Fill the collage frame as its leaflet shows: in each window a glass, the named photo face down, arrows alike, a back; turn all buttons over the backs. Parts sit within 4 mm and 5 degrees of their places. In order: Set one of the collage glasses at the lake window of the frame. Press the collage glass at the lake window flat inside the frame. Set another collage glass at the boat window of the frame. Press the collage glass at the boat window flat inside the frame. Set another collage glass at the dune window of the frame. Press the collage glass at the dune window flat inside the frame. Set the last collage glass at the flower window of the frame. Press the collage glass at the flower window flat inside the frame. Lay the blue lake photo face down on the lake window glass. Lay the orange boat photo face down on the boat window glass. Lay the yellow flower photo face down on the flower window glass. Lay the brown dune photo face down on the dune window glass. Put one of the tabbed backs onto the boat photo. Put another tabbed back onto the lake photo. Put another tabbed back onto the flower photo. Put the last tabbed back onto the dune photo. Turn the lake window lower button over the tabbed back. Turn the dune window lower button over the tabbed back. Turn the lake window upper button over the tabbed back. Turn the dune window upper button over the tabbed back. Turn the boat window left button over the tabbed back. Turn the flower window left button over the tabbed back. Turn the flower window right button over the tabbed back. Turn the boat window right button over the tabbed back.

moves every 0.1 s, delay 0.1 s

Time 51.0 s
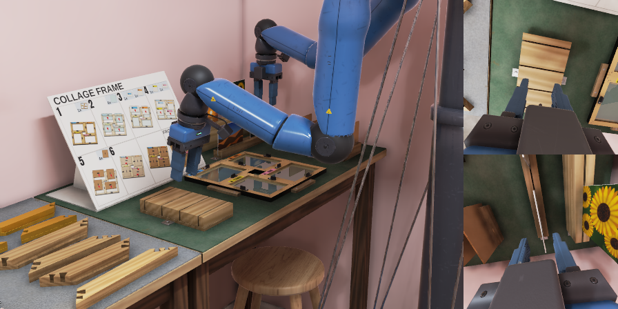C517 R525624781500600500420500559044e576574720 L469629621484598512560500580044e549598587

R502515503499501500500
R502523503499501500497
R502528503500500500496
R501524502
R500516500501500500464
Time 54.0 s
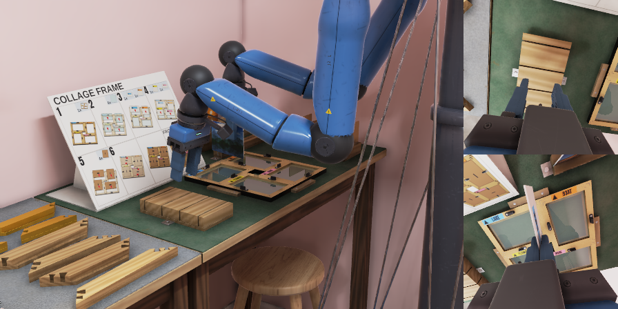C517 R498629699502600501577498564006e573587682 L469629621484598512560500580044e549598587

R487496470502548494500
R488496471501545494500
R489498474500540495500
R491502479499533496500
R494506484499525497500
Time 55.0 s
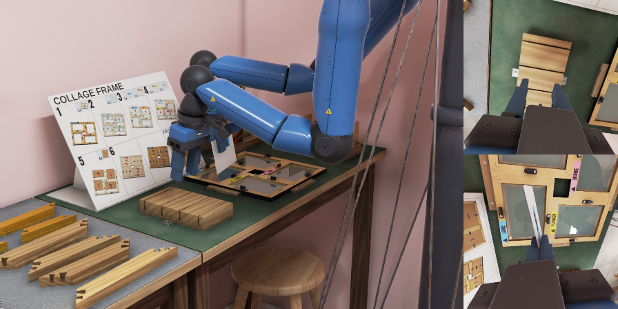C517 R489632678516598493590482460006e559579677 L469629621484598512560500580044e549598587

hold
R500500500
R501506501
R501513501
R501514500500502500500
R501510500500504501500
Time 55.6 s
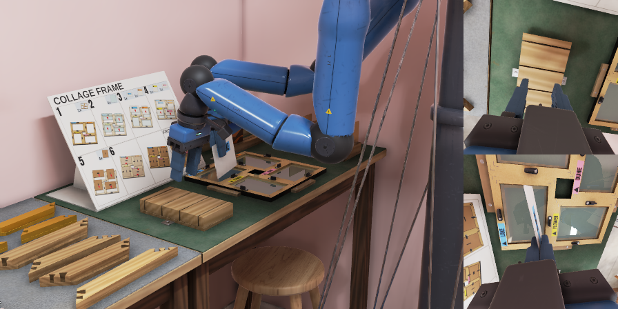C517 R489636678516598493590482460006e560579677 L469629621484598512560500580044e549598587

R504506499500509501500
R505501497500514500500
R506500496500513500500
R505500497500510500539
R504500498
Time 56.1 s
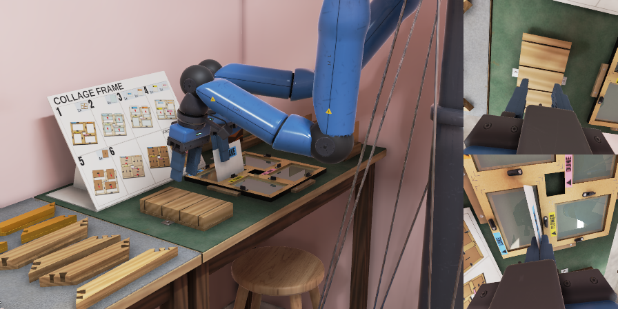C517 R492638677514599491581483444006e563581677 L469629621484598512560500580044e549598587

hold
hold
hold
hold
R500499500500501500500
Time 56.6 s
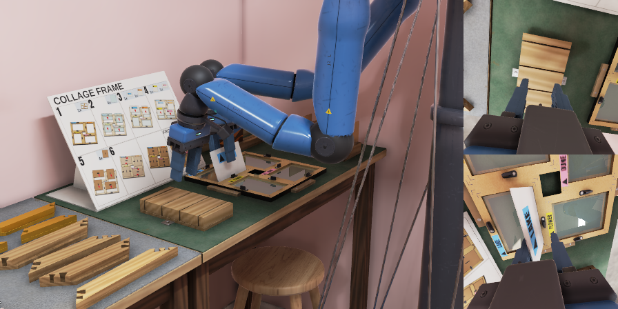C517 R492638677514599490579483441037e564582677 L469629621484598512560500580044e549598587

hold
R499500500
R494502504
R488504509
R484507512
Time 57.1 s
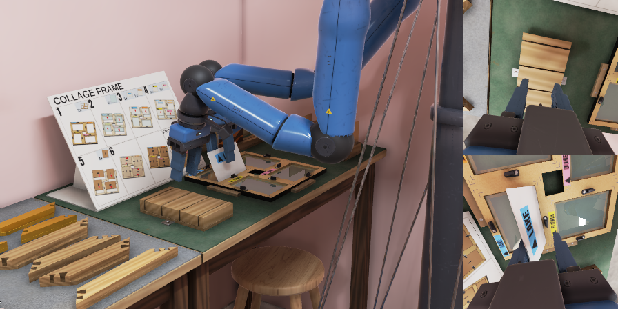C517 R490639678514599490579483441045e563581677 L469629621484598512560500580044e549598587

R481511514
R483514513
R486515510
R490513507
R493508505
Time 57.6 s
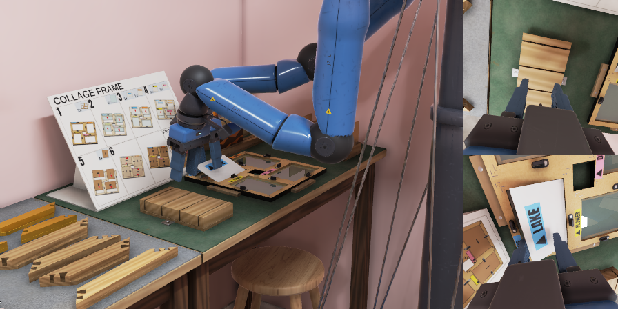C517 R482645684514598490579482441045e552572681 L469629621484598512560500580044e549598587

R496504504
R496501504
hold
hold
hold
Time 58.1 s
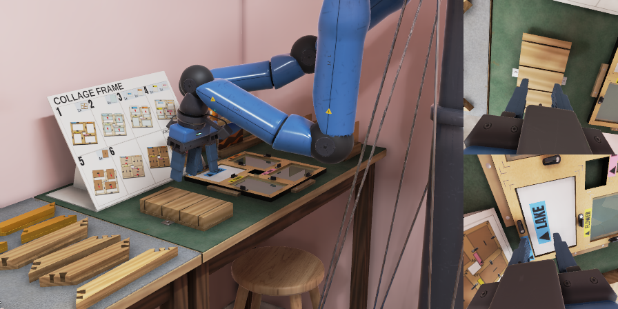C517 R480648686514599490579483441045e548568682 L469629621484598512560500580044e549598587

R500491500
R500480501500499500500
R500465505500494500500
R501455512500487500500
R502453524500475501500
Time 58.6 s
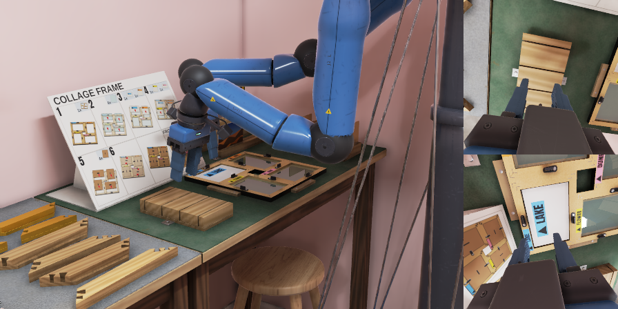C517 R479636688514599491582483446045e550570682 L469629621484598512560500580044e549598587

R503457535500463501500
R503465541500457501500
R502473543500454501500
R502478543499453502500
R502480542499454502500
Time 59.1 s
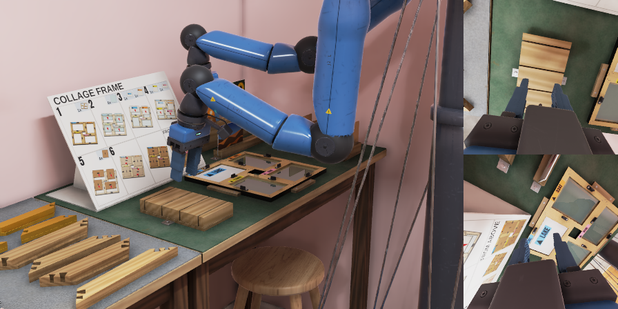C517 R481618705514599500599486507045e550569688 L469629621484598512560500580044e549598587

R501482541499454502500
R501484540499453502500
R501485539499453502500
R501487538499453501500
R500489537498453501500
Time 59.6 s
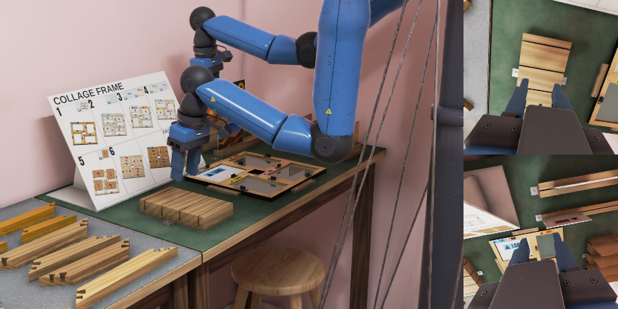C517 R481608730505600507550491586045e551567697 L469629621484598512560500580044e549598587

R501490537498454501500
R501491536498454500500
R501492535497453500500
R501493533497455500500
R501495531498458499500
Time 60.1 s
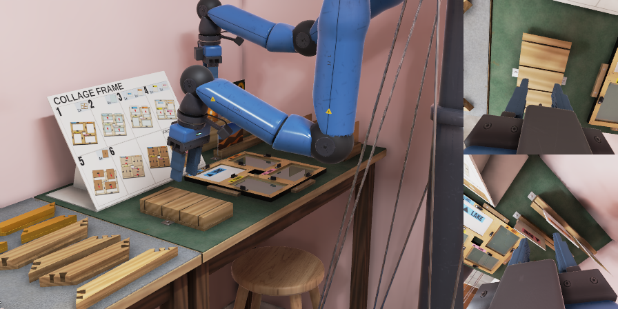C517 R482603748500600504473496596045e550561708 L469629621484598512560500580044e549598587

R501496526499465499500
R501497520499472499500
R501498514499480499500
R501498509499488500500
R500499504500494500500
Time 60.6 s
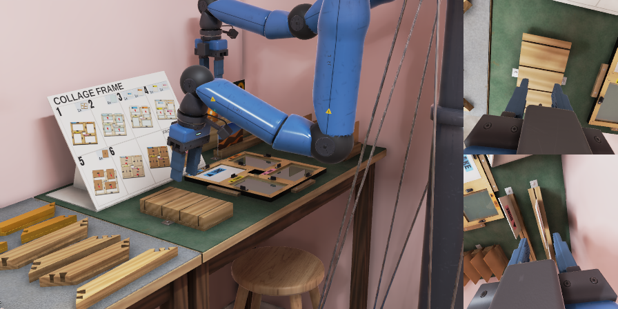C517 R482602761500600500423500564045e548551717 L469629621484598512560500580044e549598587

hold
hold
hold
R501506500500501501497
R502515501500500501493
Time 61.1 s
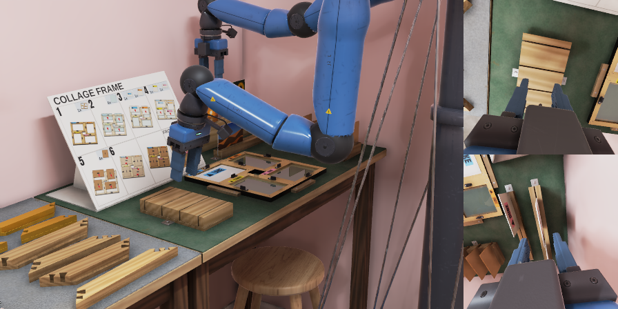C517 R482602762500600500420500560045e548550718 L469629621484598512560500580044e549598587

R502524502
R501527501500500500492
R500523500
R500515500500500500464
R500508500
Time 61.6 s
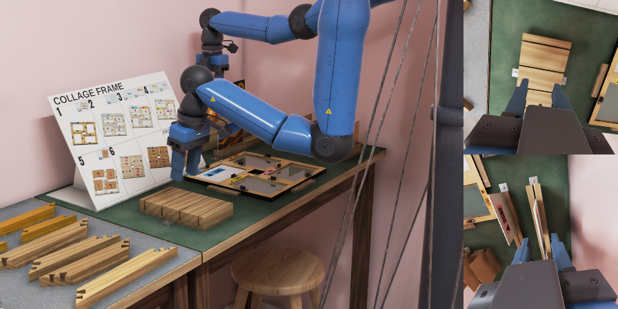C517 R483614763500600500420500560030e549551718 L469629621484598512560500580044e549598587

R500503500
hold
hold
R500498500 L500498500
R500493500e501495499 L500492500e501493500
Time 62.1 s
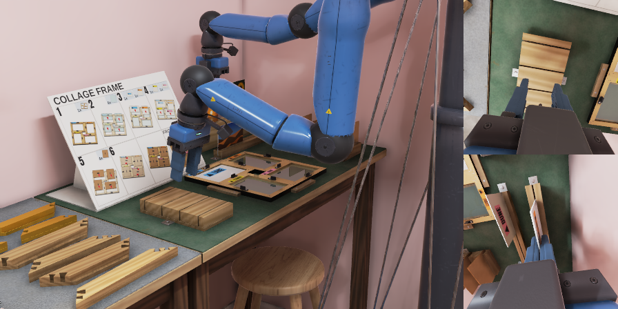C517 R483615763500600500420500560006e549550718 L469629621484598512560500580044e549598587

R500485500e501487499 L500485500e501484500
R501477500e501482499 L501478500e500480500
R501474499e501482499 L501475499e499480500
R501477499e500482499 L500477499e500480500
R500479500e500480500 L500479500e500480500
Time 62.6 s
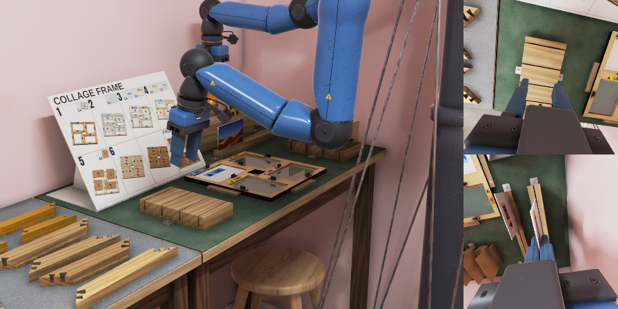C517 R483605762500600500420500560006e549543718 L469619621483598512560500580044e549591587

R500481500e500480500 L500481500e501480500
R499481500e500480500 L500481500e501480500
R500481500e500481500 L500481500e501480500
R500480500e500481500 L500480500e501480500
R500483500e500481500 L500483500e502480499
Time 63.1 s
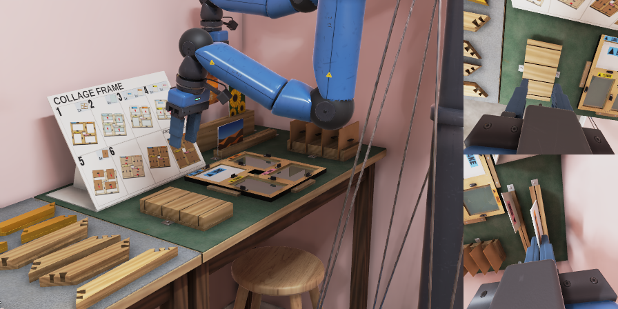C517 R483594763500600500420500560006e549532718 L469608621484598512560500580044e548580587

R500489500e500483500 L500489500e503483499
hold
hold
L500500500
hold
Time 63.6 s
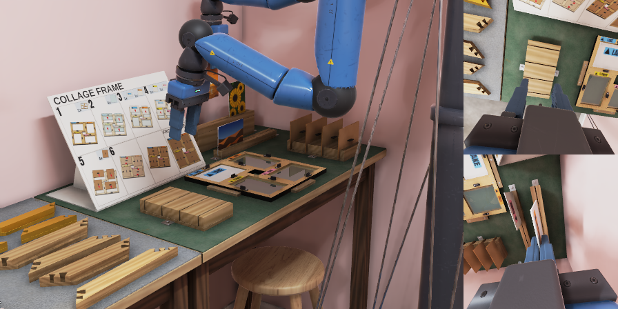C517 R483591762500600500420500560006e549526718 L469604621484598512560500580044e549573587

hold
R503500495500508501500
R506500490500517501500
R511502482500529500500
R514502475500540501500
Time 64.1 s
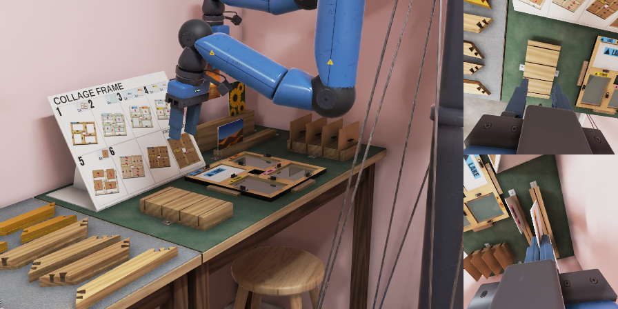C517 R484591760499600500432499573006e551531716 L469604621484598512560500580044e549573587

R516505471500547501500
R517506469500549501500
R518507468501549501500
R519509468501550500500
R520511468501550499500
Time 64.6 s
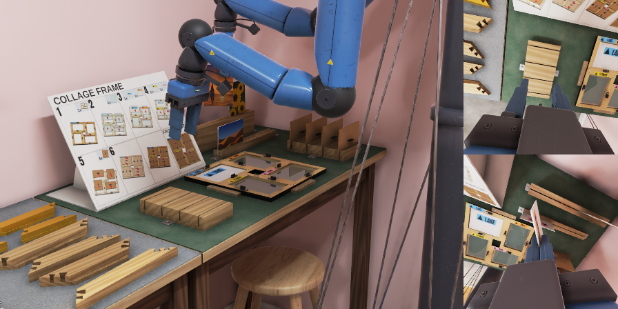C517 R493594743498600504515497599006e562549704 L469604621484598512560500580044e549573587

R520512467501549499500
R521515466502549498500
R522517465502550497500
R523520462501550496500
R524523461500549496500
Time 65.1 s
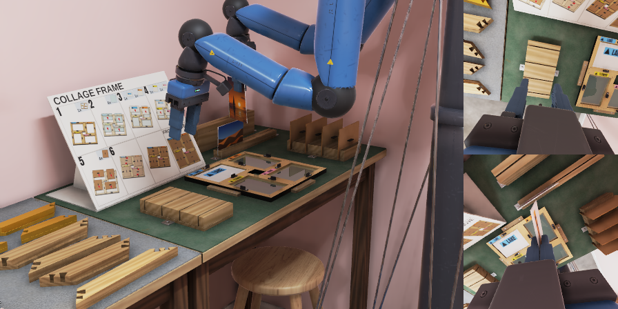C517 R505602725506600506589492546006e572560692 L469604621484598512560500580044e549573587

R525526461499547495500
R524528462499545495500
R520528467498538495500
R515526475498528497500
R508521486498516499500
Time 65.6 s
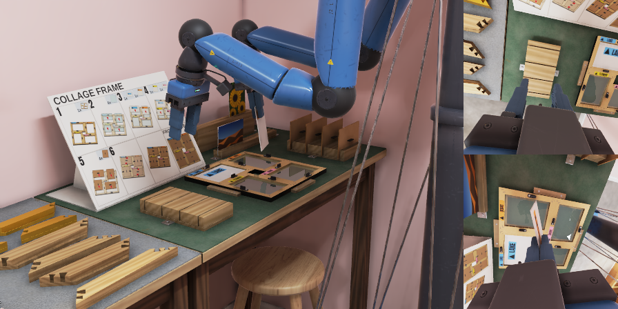C517 R517617705516599495594483469006e582567684 L469604621484598512560500580044e549573587

R502515495499506500500
R500508500
hold
R500500500
hold
R501501500
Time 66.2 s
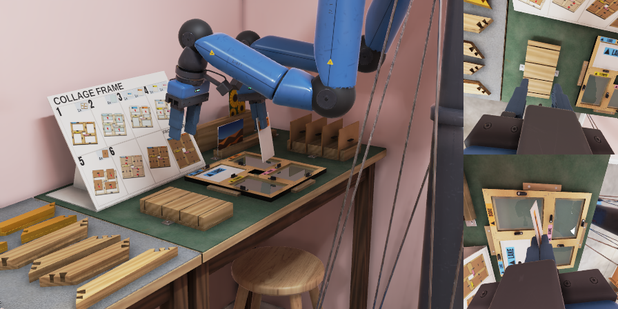C517 R518623703516598493590482460006e585568683 L469604621484598512560500580044e549573587

R500506501502499499500
R500512501504499499500
R500512500503501499500
R502509499501504500500
R503504499500510500500
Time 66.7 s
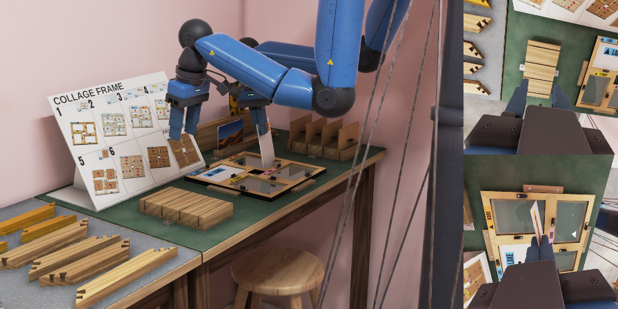C517 R518627703518598496589483459006e585568682 L469604621484598512560500580044e549573587

R505501499500514500500
R505500498500513500500
R505500498500509500540
R503500499500505500540
R501500500500502500540
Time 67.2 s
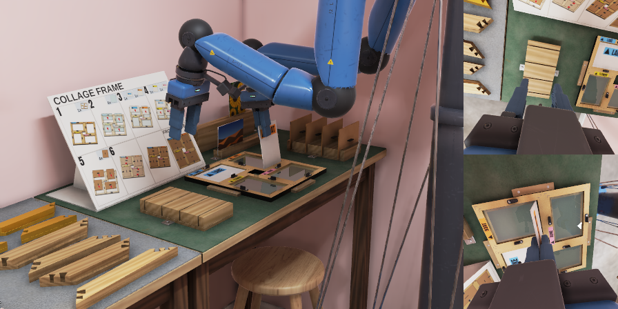C517 R521628702516598493580483442006e587568682 L469604621484598512560500580044e549573587

R500500500500500500540
R500499500500500500540
R500499500500500500540
R500500500500500500540
R500500500500500500530
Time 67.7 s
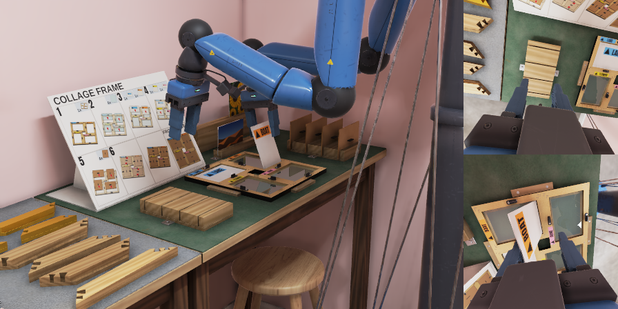C517 R521628702516598493579483441063e587569682 L469604621484598512560500580044e549573587

hold
hold
R499500501
R494504504
R488509509499500500500
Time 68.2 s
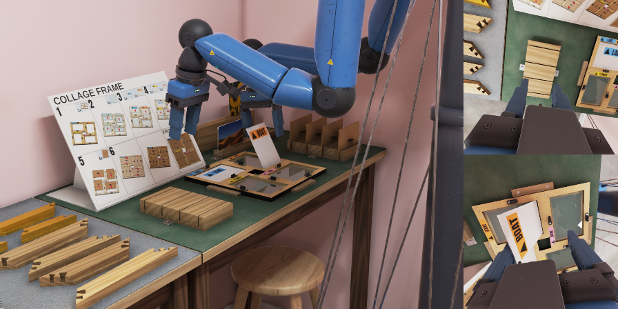C517 R520628702516598493579483441093e587568682 L469604621484598512560500580044e549573587

R483513512
R482517513499500501500
R483520512
R486522511499500501500
R489521508
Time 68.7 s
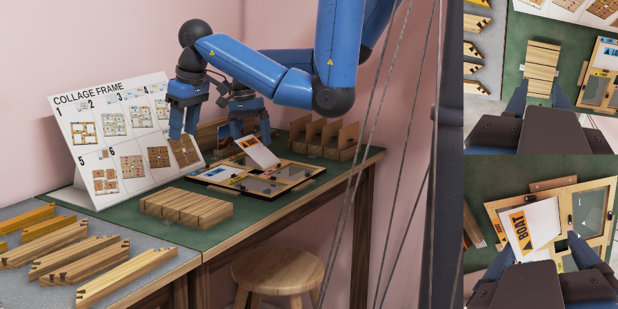C517 R511637709516598491579482441093e577564687 L469604621484598512560500580044e549573587

R492519506
R495516504500500502500
R496512503
R496506503
R495501504500500500500
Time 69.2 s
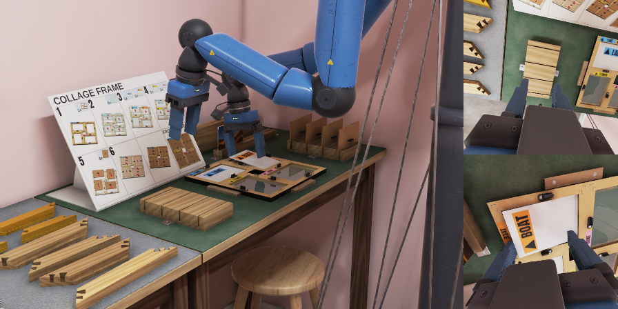C517 R508646712514599490579483442093e569559691 L469604621484598512560500580044e549573587

hold
hold
hold
hold
R500490500
R500479502500500500496
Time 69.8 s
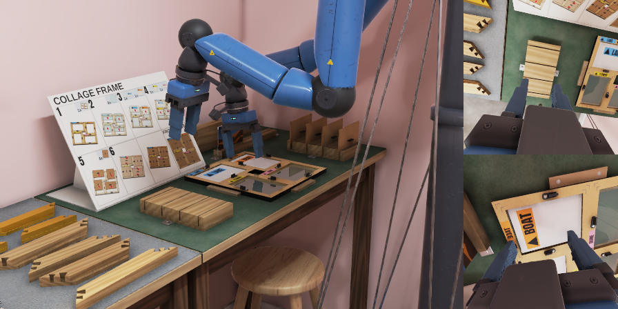C517 R507647712514598490579483442093e567557692 L469604621484598512560500580044e549573587

R499466513500500501500
R499456525501500501489
R499453536501501502500
R499455544501500502483
R498457548502500502500
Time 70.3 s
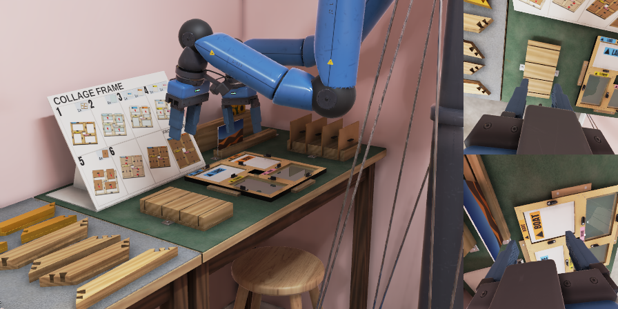C517 R506628722512599491579485441081e571559694 L469604621484598512560500580044e549573587

R498459549502500502493
R498459549502500502500
R498459549502500502494
R499459549502500502500
R499459548502500502493
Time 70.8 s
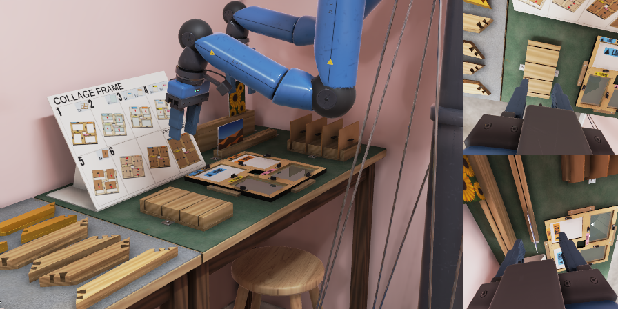C517 R505605749507600494580491441063e566551707 L469604621484598512560500580044e549573587

R498458548502500502500
R498459548502500502494
R499460547502500502500
R499462544502500503496
R499467538502500502500
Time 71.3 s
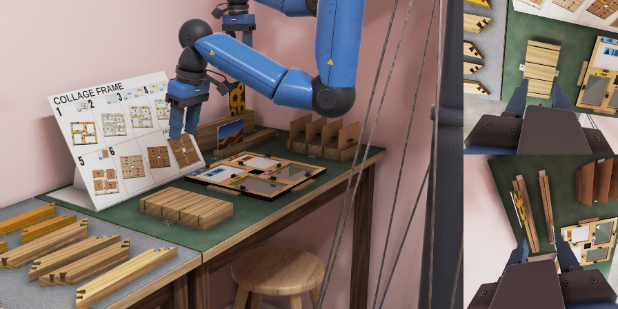C517 R504582775503600497580496441050e560535723 L469604621484598512560500580044e549573587

R499474530502500502500
R499481521
R500488513
R500494506
hold
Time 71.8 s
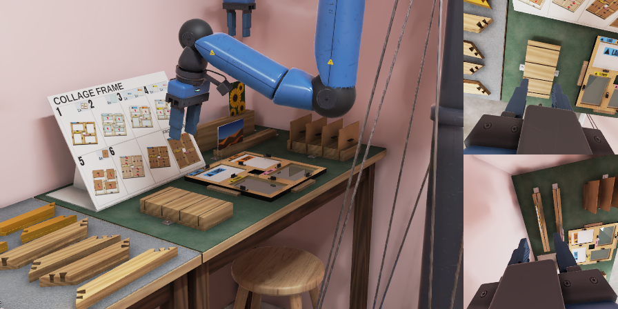C517 R504570790500600499580499441046e558521733 L469604621484598512560500580044e549573587

hold
hold
R500504500e500505499 L500503500e501503500
R500510500e500511499 L500510500e501510500
R500517499e500518499 L501517500e501517500
R500522500e500522499 L500522500e502520499
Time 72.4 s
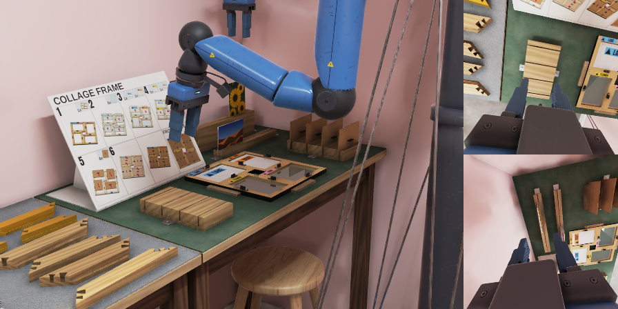C517 R504571791500600500580500440046e558522733 L469606621484598512560500580044e549575587

R500527500e500523499 L500526500e503521499
R500524500e500522500 L500524500e502521499
R500521500e500521500 L500522500e501521500
R500519500e500521500 L500520500e501521500
R500521500e500522500 L501521499e501521500
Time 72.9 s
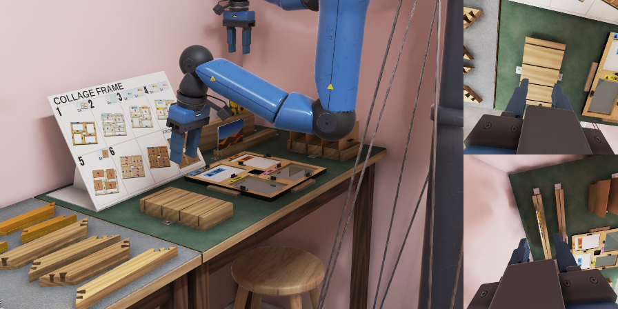C517 R504584791500600500580500440046e558534733 L469620621484598512560500580044e549587587

R500521500e500522500 L500521499e501521500
R500520500e500522500 L500520500e500521500
R500520500e500522500 L500520500e500521500
R500520500e500522500 L500520500e500521500
R500517500e500521500 L500517500e500521500
